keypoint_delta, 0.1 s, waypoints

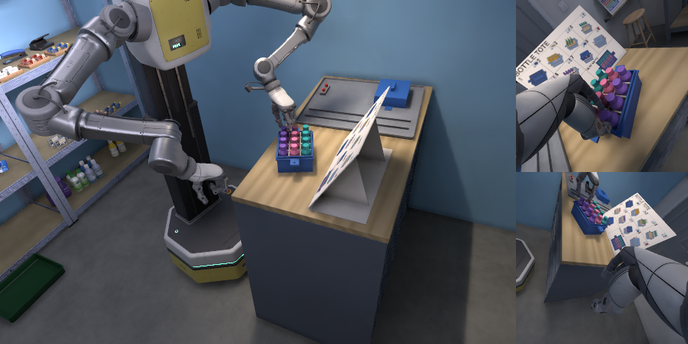R -212 743 836, 0 100 0, 88 0 47, 31, tips 13 18 134, 16 83 135, 7 47 80, -11 44 71. L 22 770 1237, 3 100 -2, -64 3 77, 16, tips 15 -28 134, 16 -74 136, 7 -47 79, -11 -43 71. Base. Camera 1700, -7 62 78, 99 11 0

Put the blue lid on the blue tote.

R500500500500499501500499502t500500500m500501499r500500499 L502500509495500502502500496t500500500i501500500m500499499r500500501 B505489506
